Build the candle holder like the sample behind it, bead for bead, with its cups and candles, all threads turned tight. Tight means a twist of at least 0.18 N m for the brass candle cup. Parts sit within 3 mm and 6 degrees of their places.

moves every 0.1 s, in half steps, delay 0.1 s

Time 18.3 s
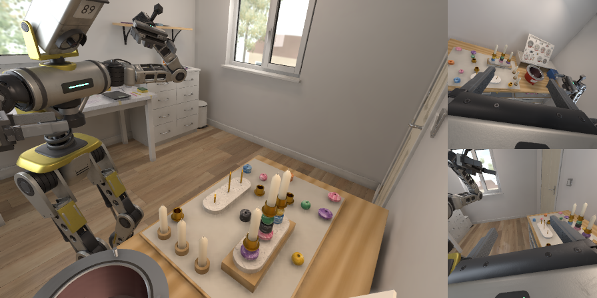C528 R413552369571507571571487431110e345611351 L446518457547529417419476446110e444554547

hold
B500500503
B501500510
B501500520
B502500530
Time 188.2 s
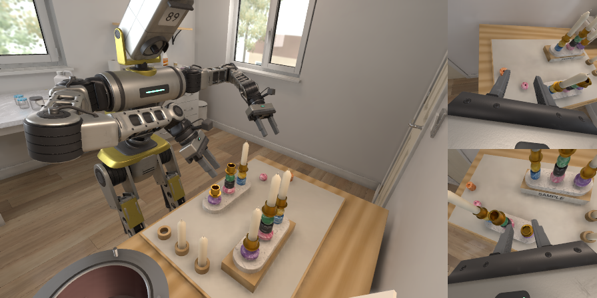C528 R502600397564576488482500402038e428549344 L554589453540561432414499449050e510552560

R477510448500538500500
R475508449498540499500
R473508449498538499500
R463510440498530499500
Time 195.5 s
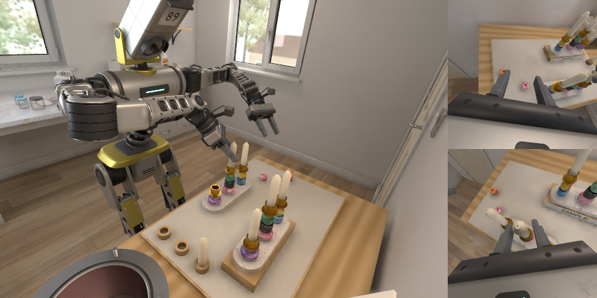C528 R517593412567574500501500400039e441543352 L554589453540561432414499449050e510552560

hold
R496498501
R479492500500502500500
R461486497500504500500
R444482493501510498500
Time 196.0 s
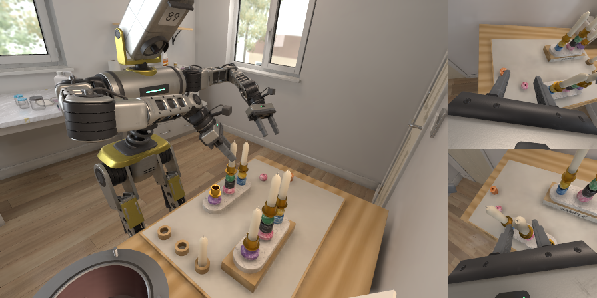C528 R514592412567574500500500400039e441542352 L554589453540561432414499449050e510552560

R436484482501516498500
R447496460500518500500e459490476
R462510435500518500500e446500470
R472522413498520499500e435516465
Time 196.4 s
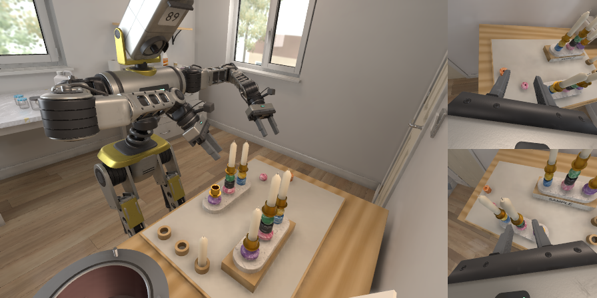C528 R502590406567574493489500401039e434540348 L554589453540561432414499449050e510552560

R476528400498524499500e425522462
R479530397501524498500e423524470
R479530397501524498500e424520476
R480530395499524498500e430520484
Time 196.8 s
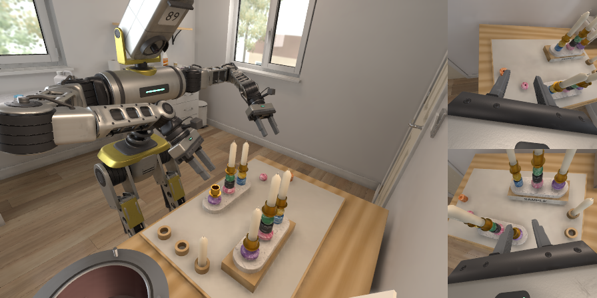C528 R497596385566573481472501404039e418544341 L554589453540561432414499449050e510552560

R480530395498526499500e432520485
R479530397498526499500e440522491
R481532397499524498500e441520494
R485534404499522498500e457518498
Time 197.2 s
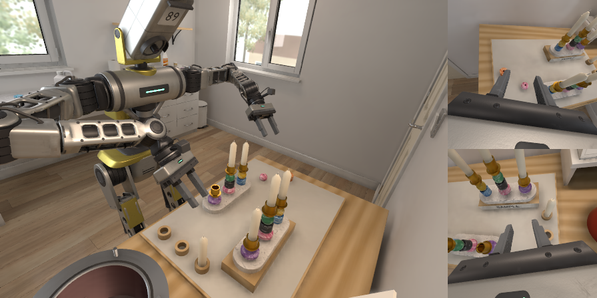C528 R493603363562572469455500411039e403549338 L554589453540561432414499449050e510552560

R488530416498520499500e469514498
R494528438500516500500e485510500
R502522457500510500500
R503514480500506500500
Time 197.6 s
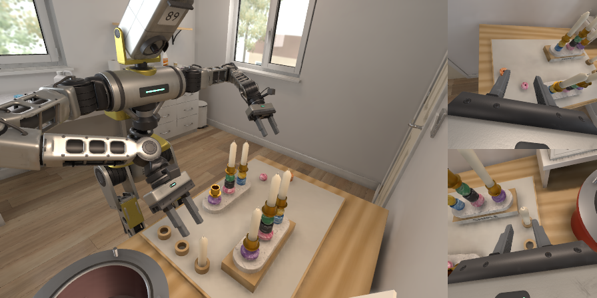C528 R491609347558571461444500417039e396552337 L554589453540561432414500449050e510552560

hold
R502498501
hold
R502502499
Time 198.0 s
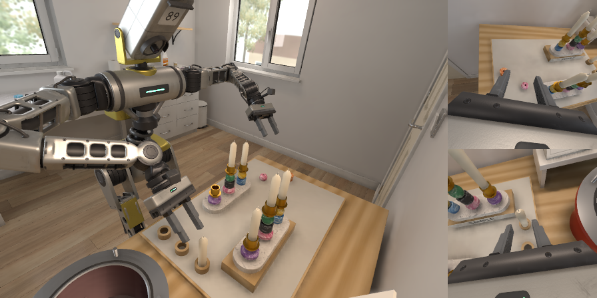C528 R491610345557572460442500419039e397553337 L554589453540561432414499449050e510552560

R512514493
R523526486
R528536481498500499500
R531538480
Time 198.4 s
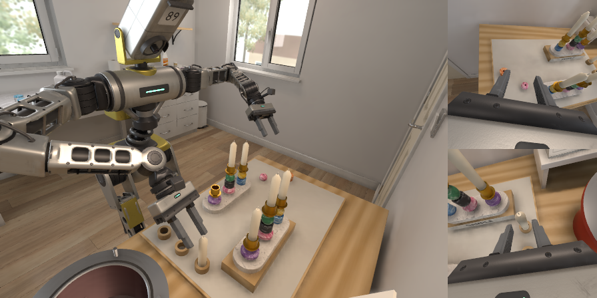C528 R494614343557571459442500419039e399554337 L554589453540561432414499449050e510552560

R526532482
R518522486
R510512493
R505504497
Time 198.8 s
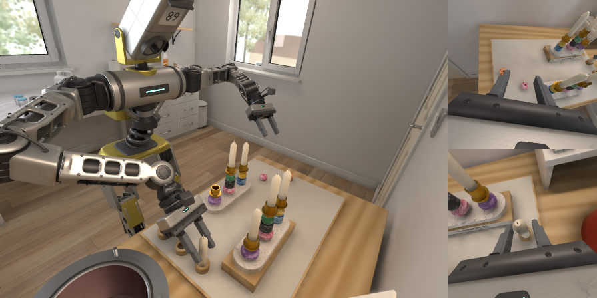C528 R499620339557571459442500419039e404557338 L554589453540561432414499449050e510552559

hold
hold
R500500500500500500460
hold
hold
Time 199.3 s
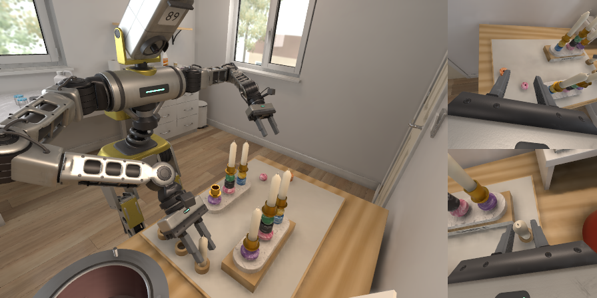C528 R500621339557571459442500418021e404558338 L554589453540561432414499449050e510552560

hold
R500492500
R500476500
R501456504500498500500e495470496
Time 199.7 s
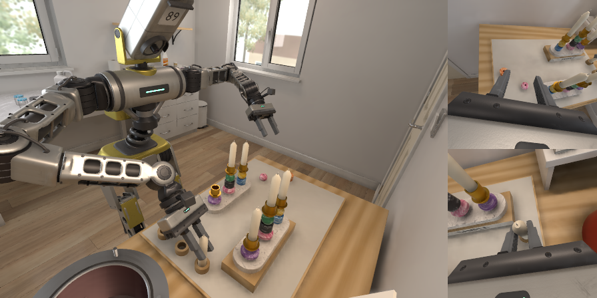C528 R500619339557571459442500418019e404558338 L554589453540561432414499449050e510552560

R501442513500496500500 Le500500500
R503440532500490500500
R509444558500484500500
R513456580500478500500
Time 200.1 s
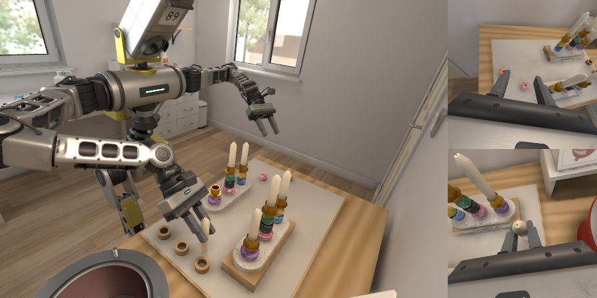C528 R500608344559571462446500416019e403551338 L554589453540561432414500449050e510552560

R516464592500476500500
R515474596500476500500
R514480599500476500500
R513484601502474501500e542488507
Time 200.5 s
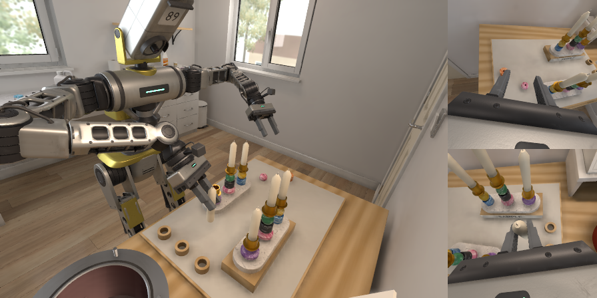C528 R503600364565571473462500408019e408548338 L554589453540561432414499449050e510552560

R514486599502474501500e550486514
R513488593500478500500e552488515
R511490586500480500500
R508494569500482500500
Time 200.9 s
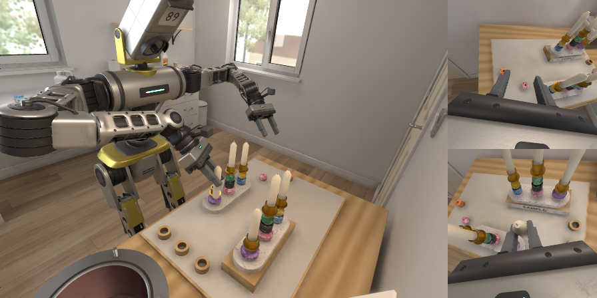C528 R506598385569571485479500402019e419546341 L554589453540561432414499449050e510552559

R505498549500486500500
R504498530
hold
hold
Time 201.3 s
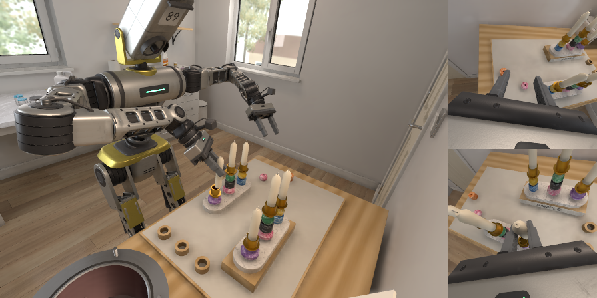C528 R507597394570571490487500401019e425545343 L554589453540561432414499449050e510552559

hold
R500500500
R499500502
R493502510
R489504518
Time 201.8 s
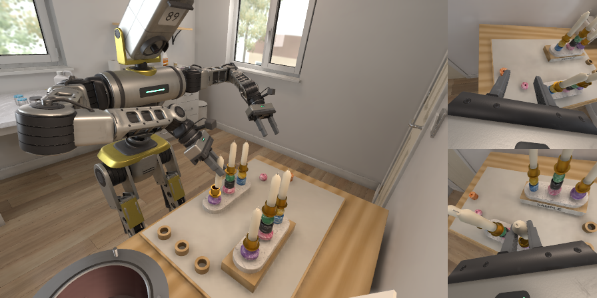C528 R507597394570571490486500401019e426546343 L554589453540561432414499449050e510552560

R489508516
R493514510
R496516505
R499516502
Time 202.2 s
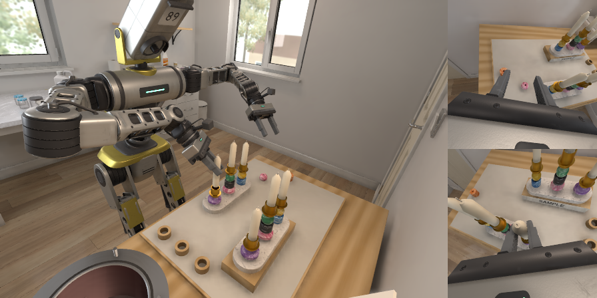C528 R505599397570571490486500401019e427547344 L554589453540561432414499449050e510552560

R500514500
R500514500e502504501
Re502496501
hold
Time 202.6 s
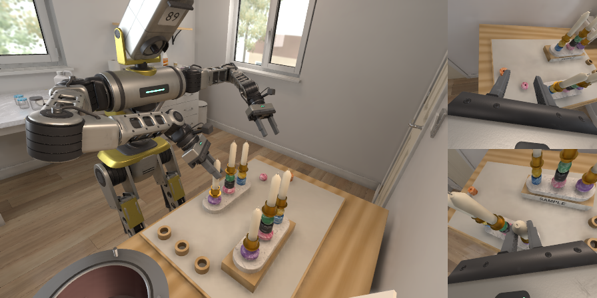C528 R505602397570571490486500401019e428549344 L554589453540561432414499449050e510552560

R500500500
hold
R500502500
R500510500
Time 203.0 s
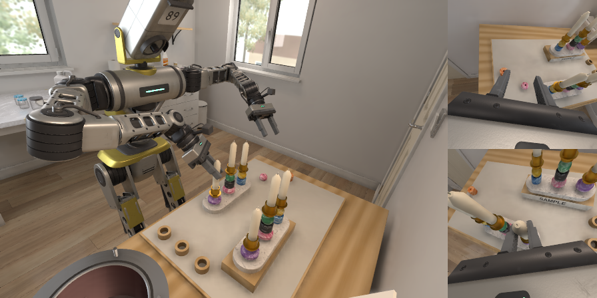C528 R505602397570571490486500401019e428548344 L554589453540561432414499449050e510552560

R500518500
R500518500
R500512500
R500508500
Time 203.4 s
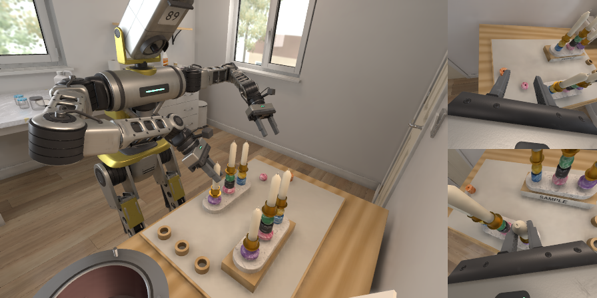C528 R505606397570571490486500401019e428551344 L554589453540561432414499449050e510552559

R500504500500498500520
hold
hold
hold
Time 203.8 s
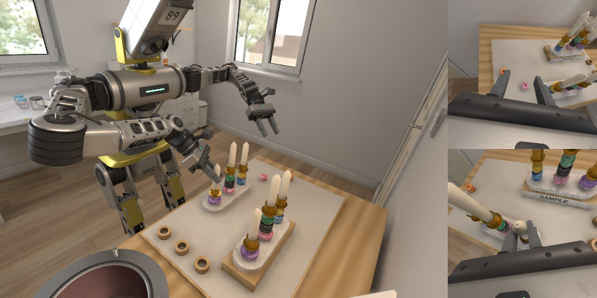C528 R505606397570571491487500401019e428551344 L554589453540561432414499449050e510552559

hold
hold
R498500499
R482494503
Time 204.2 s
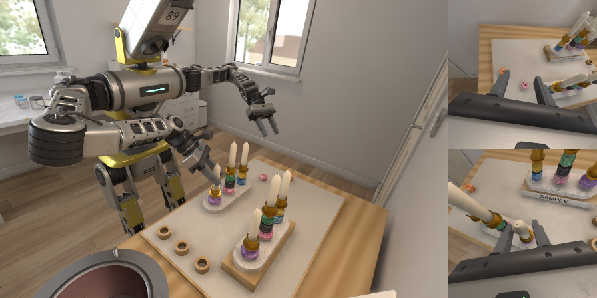C528 R505606397570571491487500401039e428551344 L554589453540561432414499449050e510552559

R465490507
R448490508
R438490506500502500500e472496490
R449484488501504498500e460486487
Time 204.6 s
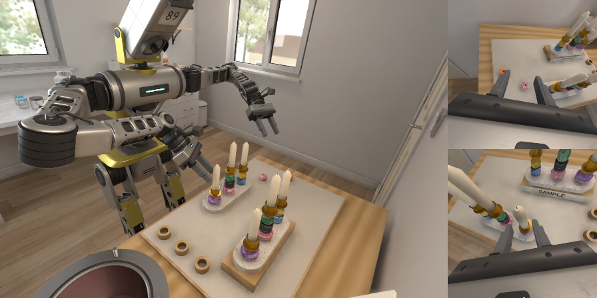C528 R497605399570571491487500401039e425551342 L554589453540561432414499449050e510552559

R469472469499506496511
R486456446499508496500
R493442429500510494500
R496440420498512493500
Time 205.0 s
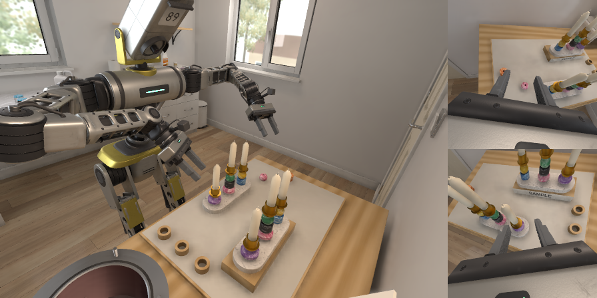C528 R491597391571569487482500402050e414548339 L554589453540561432414499449050e510552560

R496442418498512493500
R495450413498512493500e419482500
R494460411498512493500e424492504
R495484422498510493500e437506503
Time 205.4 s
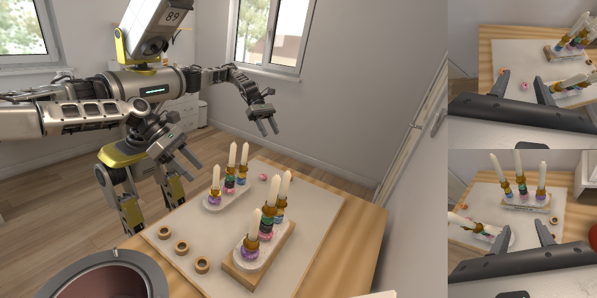C528 R489585372573565480473500404050e395543338 L554589453540561432414499449050e510552560

R496506441500508494500
R496524463499506496500
R497530482499504498500
R500520494
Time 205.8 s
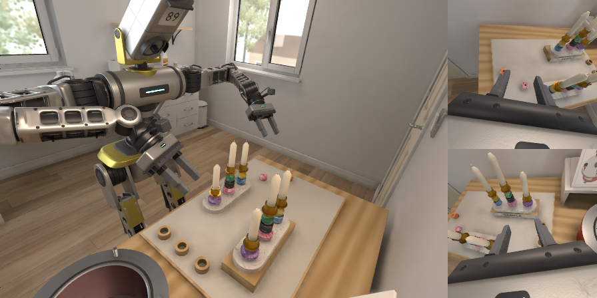C528 R488587361575562475469500405050e385545339 L554589453540561432414499449050e510552560

hold
hold
R500500500
hold
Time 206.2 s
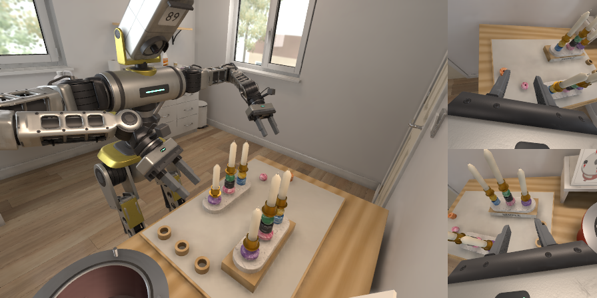C528 R488589361575562475468500405050e385547339 L554589453540561432414499449050e510552560

hold
hold
hold
hold
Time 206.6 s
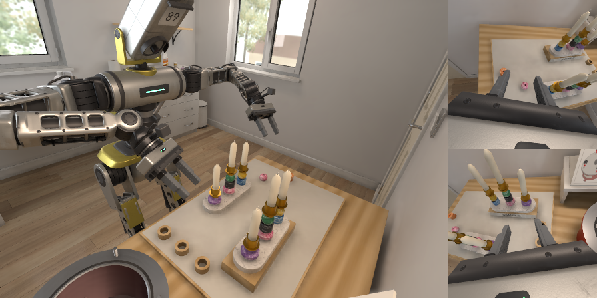C528 R488589361575562475468500405050e385547339 L554589453540561432414499449050e510552560

done
